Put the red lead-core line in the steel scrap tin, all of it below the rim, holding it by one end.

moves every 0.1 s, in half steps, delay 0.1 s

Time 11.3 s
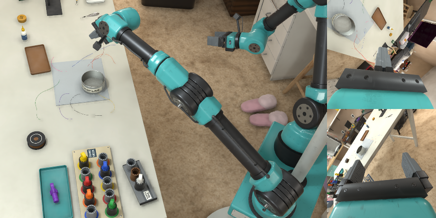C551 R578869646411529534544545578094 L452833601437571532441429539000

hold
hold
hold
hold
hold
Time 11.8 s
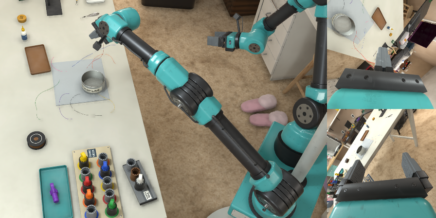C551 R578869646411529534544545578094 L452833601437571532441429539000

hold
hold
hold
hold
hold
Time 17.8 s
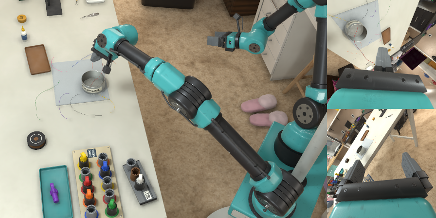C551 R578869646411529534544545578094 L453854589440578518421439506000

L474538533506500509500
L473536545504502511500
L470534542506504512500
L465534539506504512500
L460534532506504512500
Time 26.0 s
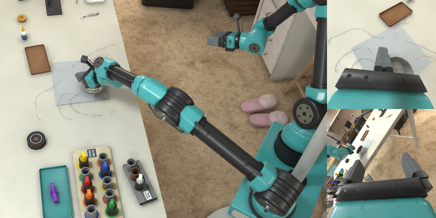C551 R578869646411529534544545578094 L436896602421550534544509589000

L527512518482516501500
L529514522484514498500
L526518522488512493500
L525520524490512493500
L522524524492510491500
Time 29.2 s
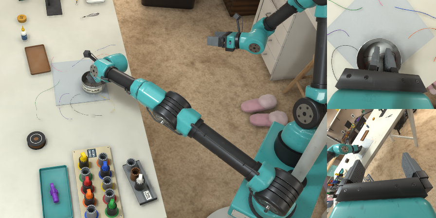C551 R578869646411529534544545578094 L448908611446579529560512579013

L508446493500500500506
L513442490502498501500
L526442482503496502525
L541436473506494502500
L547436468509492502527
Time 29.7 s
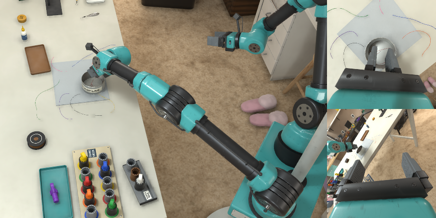C551 R578869646411529534544545578094 L452894609444578529558512580028

L546442467509492502500
L538456474506494502514
L526470482504496501500
L514486491503498500500
L505496496
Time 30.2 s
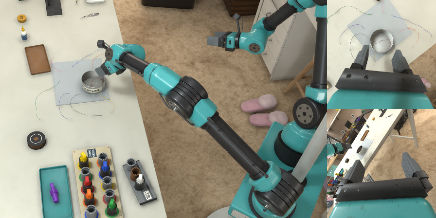C551 R578869646411529534544545578094 L462880602441574531554507584060

hold
hold
hold
hold
hold
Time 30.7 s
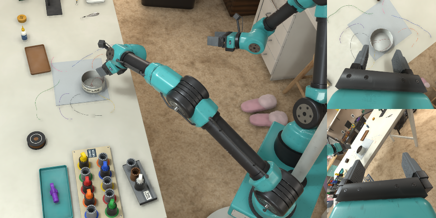C551 R578869646411529534544545578094 L463879601441574531553507584060

hold
hold
hold
hold
hold
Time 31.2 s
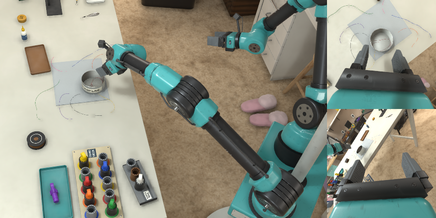C551 R578869646411529534544545578094 L463879601441574531553507584060

done
